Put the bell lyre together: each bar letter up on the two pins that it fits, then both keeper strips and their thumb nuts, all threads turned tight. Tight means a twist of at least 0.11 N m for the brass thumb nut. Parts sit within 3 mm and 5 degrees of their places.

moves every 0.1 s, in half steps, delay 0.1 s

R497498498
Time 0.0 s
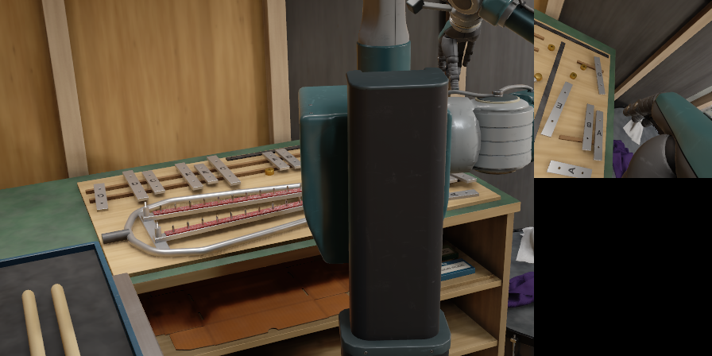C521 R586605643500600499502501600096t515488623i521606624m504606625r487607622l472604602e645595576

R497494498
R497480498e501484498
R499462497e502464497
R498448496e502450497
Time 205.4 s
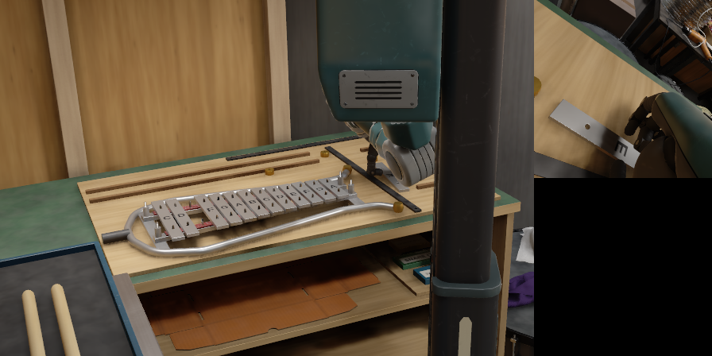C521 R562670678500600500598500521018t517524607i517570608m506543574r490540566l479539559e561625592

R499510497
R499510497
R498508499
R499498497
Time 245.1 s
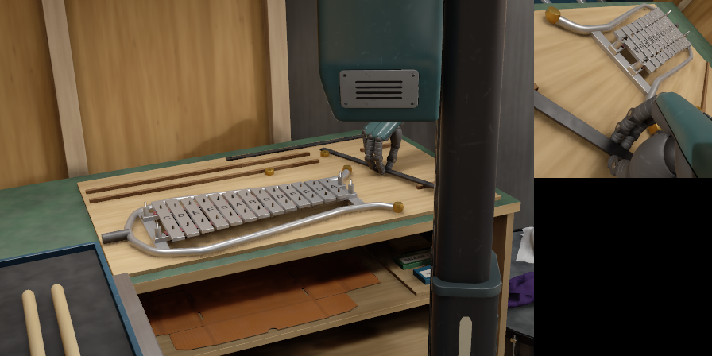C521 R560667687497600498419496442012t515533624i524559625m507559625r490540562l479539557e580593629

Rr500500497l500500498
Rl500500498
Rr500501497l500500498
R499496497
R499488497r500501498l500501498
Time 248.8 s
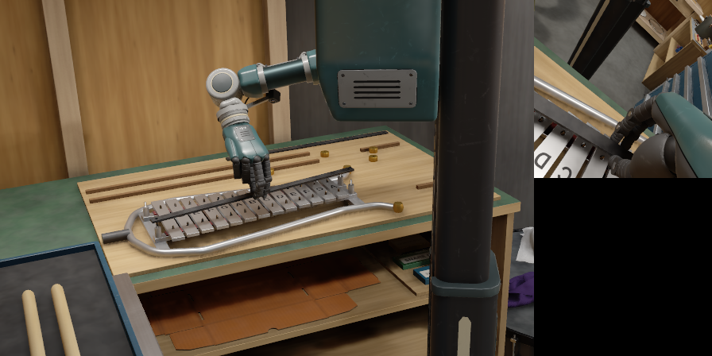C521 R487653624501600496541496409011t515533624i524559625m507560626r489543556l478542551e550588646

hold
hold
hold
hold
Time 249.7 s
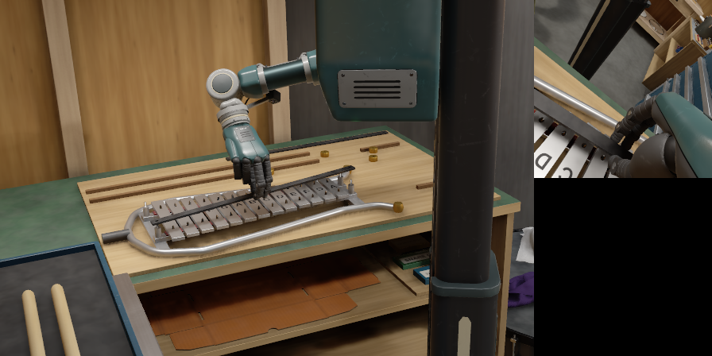C521 R487653624502600496541495409011t515533624i524559625m506559625r489543556l478542551e550588646

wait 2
R501502498
R503504499
R503504499
R504504498
R502506497
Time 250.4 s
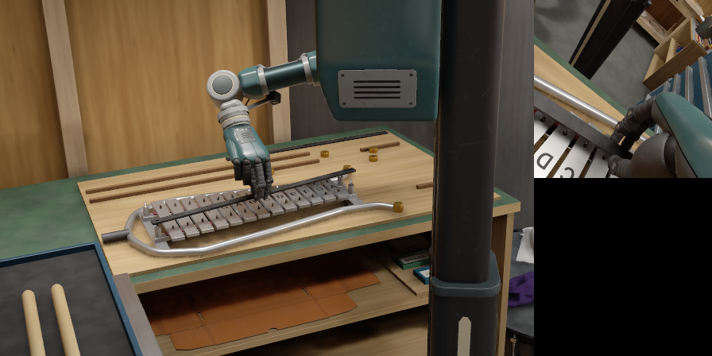C521 R487654624502600496541495409011t515533624i524559625m506559625r489543556l478542551e550588646

R502508497500502500500
R501506498
R503506499
R499504497
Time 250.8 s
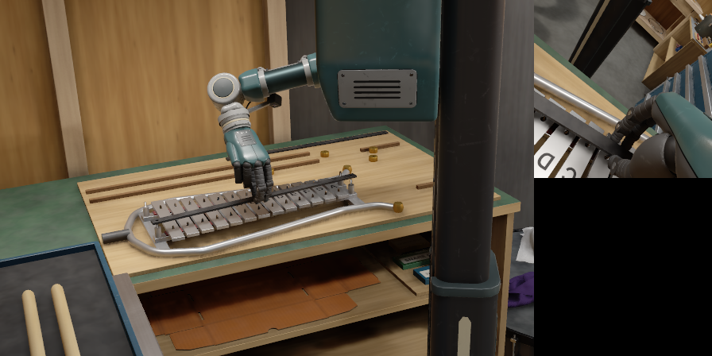C521 R487656624502600496540495408011t515533624i524559625m506559625r489543556l478542551e550589645

R499504497
R499506497
R503508499
R502508497
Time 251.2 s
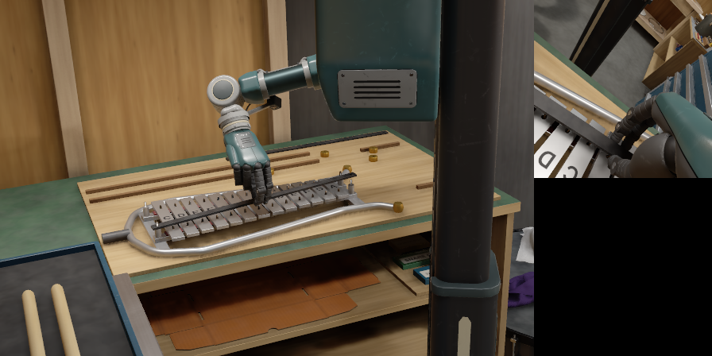C521 R487657624502600496540495409011t515533624i524559625m506559625r489543556l478542551e550589645

R502508497
R501508498
R501508498
hold
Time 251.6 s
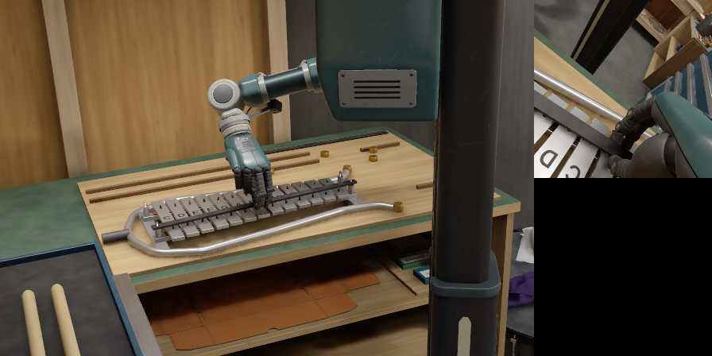C521 R487659624502600496540495409011t515533624i524559625m506559625r489543556l478542551e550591644

hold
R501498498
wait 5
R502500497t501508498i499496499m500496499
Rt500501500i500499500m500499500
Rt500499500i500501500m500501500
Rt500499500i500502500m500502500
Rt500499500i500502500m500502500
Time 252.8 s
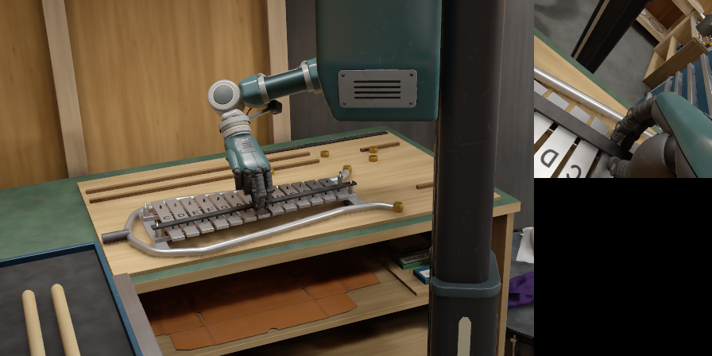C521 R487659624502600496540495409015t515531625i524560625m506561626r489543556l478542551e550591644

Rt500498500i500503500m500503500
Rt500497500
Rt500498500i500502500m500503500r500499501l500499501
Ri500502500r500499502
Rr500498506l500499504
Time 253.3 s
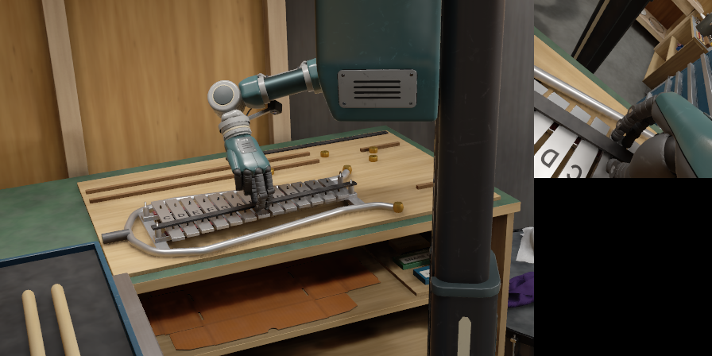C521 R487659624502600496540495409020t515528625i524563625m506564626r490543556l478541551e550591644

R501492498r500499504
R501478498r501497504l501499506
R502462508502502501500r501498503
R503450530502508501500r500499503l501499504
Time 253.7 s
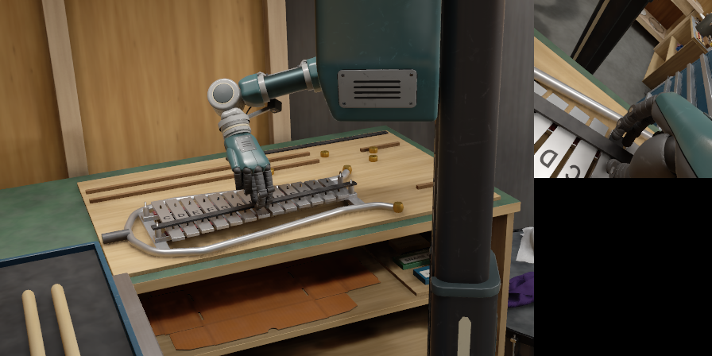C521 R487658624502600496540495409022t515528625i524565625m506565626r490540561l478540555e550590645

R504450554500520500500r500500502
R507468577500540500500
R506488586500558500500r500501501
R507496581500566500500r500501501
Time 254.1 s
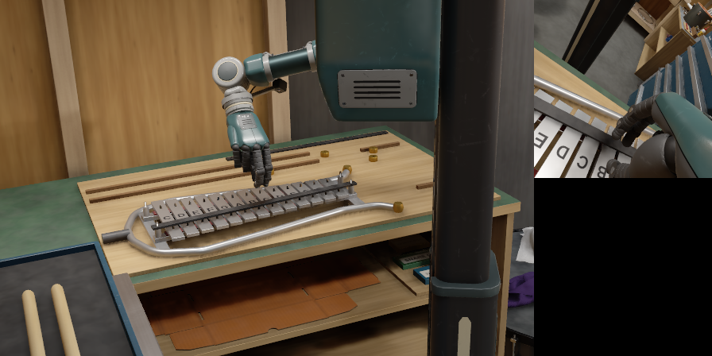C521 R487649634501600496527496404022t515528625i524565625m506565626r490539564l479539559e554582648

R506498571500566500500r500501501
R506500567500566500500r500501501
R506500567502566501500
R506498567502566501500
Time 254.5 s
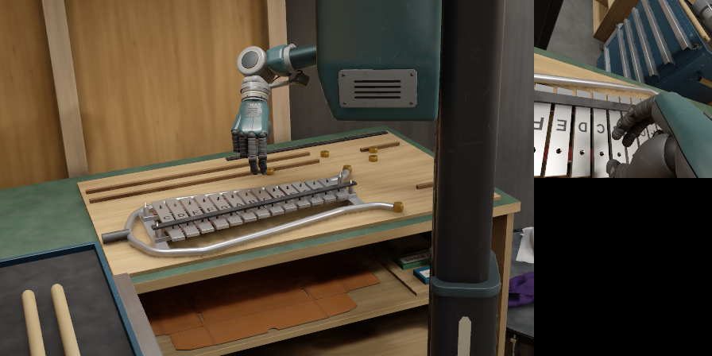C521 R488649652499600495475495403022t515528625i524565625m506565626r490540566l479539559e563582646

R506498567502566501500
R506500567500568500500
R505500569500568500500
R503498568501566498500e519506488
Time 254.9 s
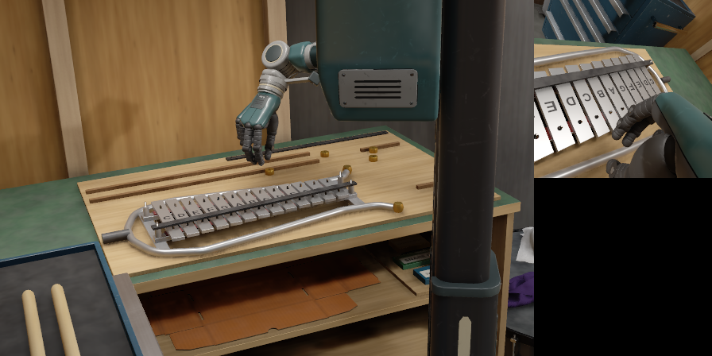C521 R489649666497600496434495425022t515528625i524565625m506565626r490541566l479539559e569585642

R503498568503566499500e518504490
R503498568503566499500e516504489
R504500566502566501500e513506489
R504500566502566501500
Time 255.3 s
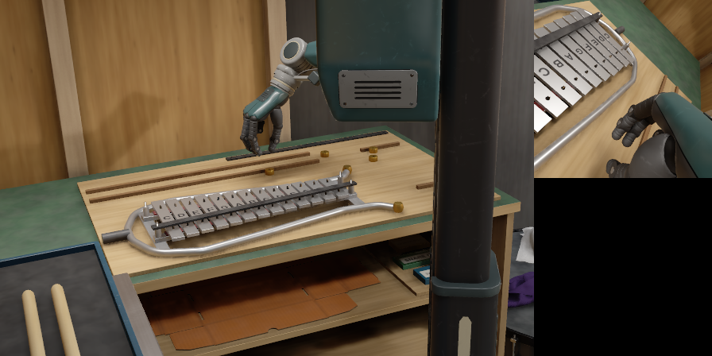C521 R490649679497600498409496458022t515528625i524565625m506565626r490541566l479539559e571585640

R504498566502566501500
R503496568502568501500
R502498567500568500500
R502500567501566498500
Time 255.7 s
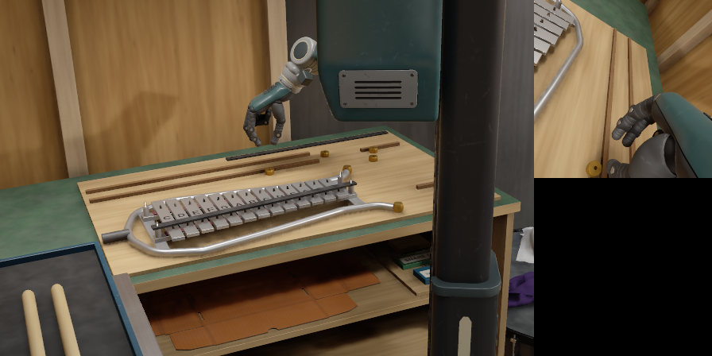C521 R491649695496600500401496509022t515528625i524565625m506565626r490541566l479539559e574585639

R502498567503566499500e491482515
R502498567503566499500
R502498567502566501500
R502498567502566501500
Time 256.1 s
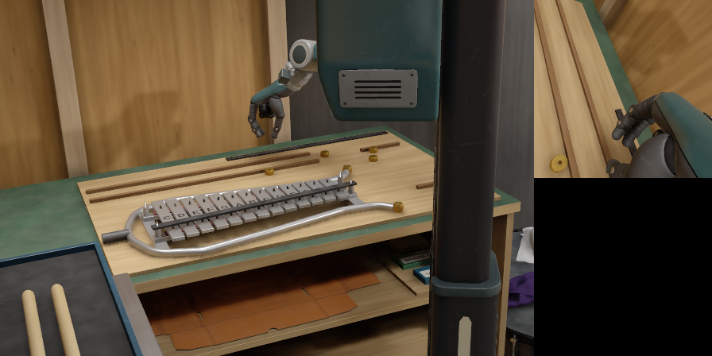C521 R492649707497600501412497548022t515528625i524565625m506565626r490541566l479539559e573583641

R502500569501568498500
R504504575501568498500
R504518575501562498500
R503544560501548498500
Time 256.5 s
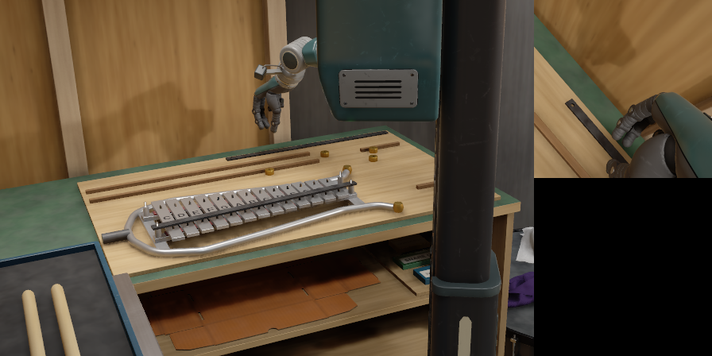C521 R492650722498600502443497582022t515528625i524565625m506565626r490541566l479539559e565583644

R500560538501530498500
R501556514503514499500
R500538500
R500518496
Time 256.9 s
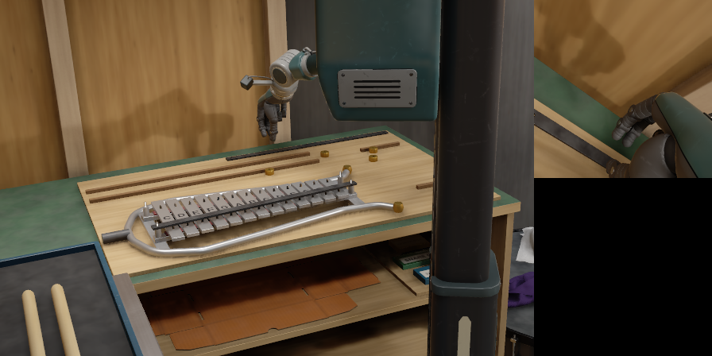C521 R493660731498600502465497594022t515528625i524565625m506565626r490541566l479539559e553588645

hold
hold
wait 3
R503498495
hold
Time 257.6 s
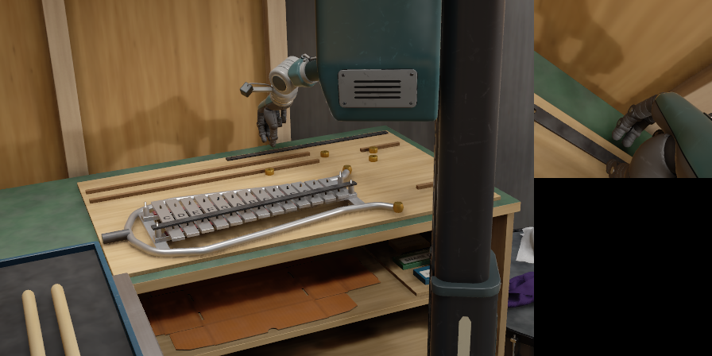C521 R492662731499600503465496594022t515528625i524565625m506565626r490541566l479539559e552590644

hold
R501496494
hold
hold
R502498497
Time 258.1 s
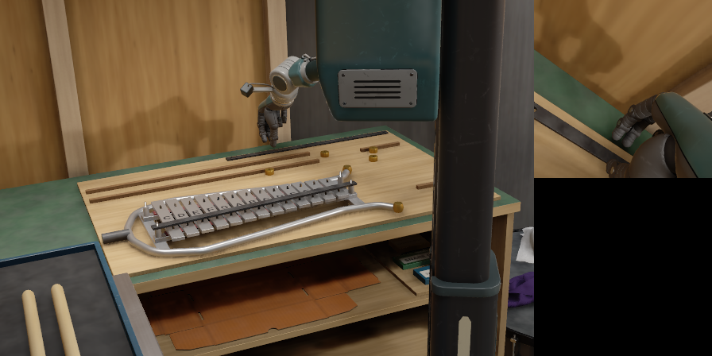C521 R493662731499600503465496594022t515528625i524565625m506565626r490541566l479539559e552590644

R500504496
R501508494500502500500
R502510492
R504510493
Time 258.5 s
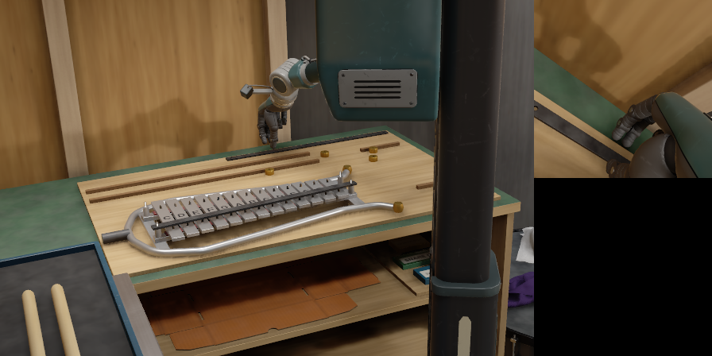C521 R493664731499600503466497594022t515528625i524565625m506565626r490541566l479539559e552591644

R503510495
R502510497
R499508497
R500508496
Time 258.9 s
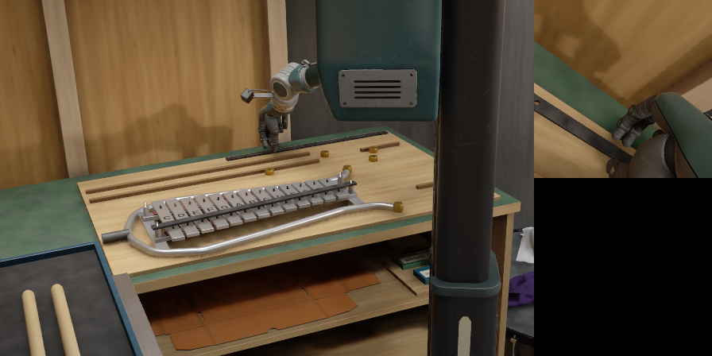C521 R493666730499600503466497594022t515528625i524565625m506565626r490541566l479539559e551592643

R502508497
R502508497
R502508497
R503498495
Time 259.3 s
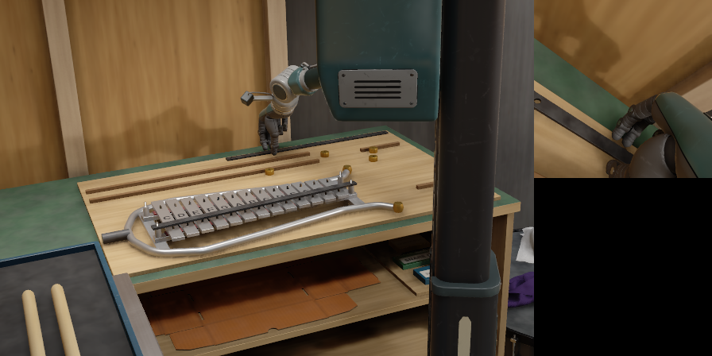C521 R493668731499600503466496594023t515527625i524565625m506565626r490541566l479539559e550592643

R503498495t501501500
hold
hold
hold
hold
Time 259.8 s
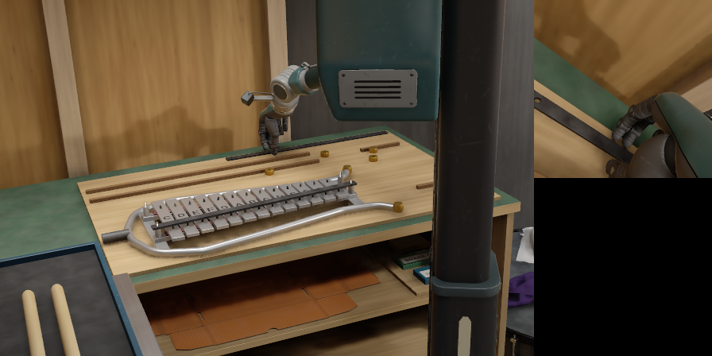C521 R493668730499600503466497594022t515528625i524565625m506565626r490541566l479539559e550592643

Rt500506500i500496500m500494500
hold
Rt500507499i500495500m500494499
Rt500506499i500495500m500500499
Rt500505500i500495500m500501500
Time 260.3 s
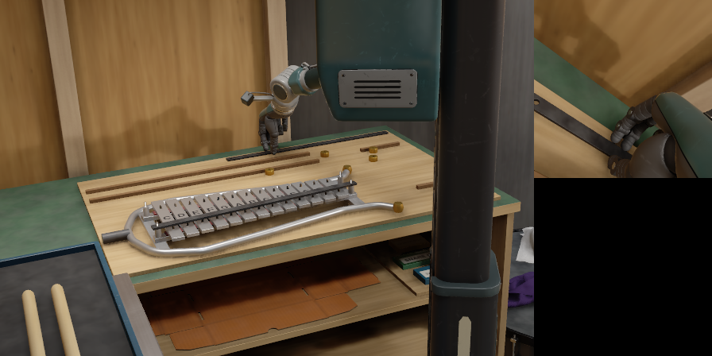C521 R493668730499600503466497594011t515534624i524559625m506560625r490541566l479539559e550592643

Rt500499500i500499500m501500500
Rt501504498i499498499m500497499
Rt501506497i499497498m500496498r500500498l500501498
Rt501507498i499496499m499496499r500500497l501500497
Rl501500497
